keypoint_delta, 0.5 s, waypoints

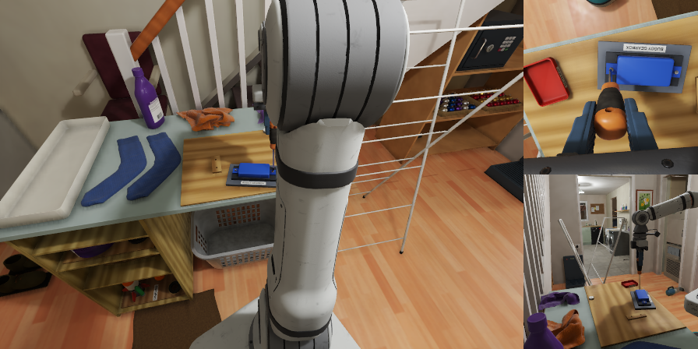R 35 371 557, 2 100 -1, -100 2 -8, 27. Camera 567, 0 70 71, 100 0 0

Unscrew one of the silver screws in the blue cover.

R504500499472500465524500534
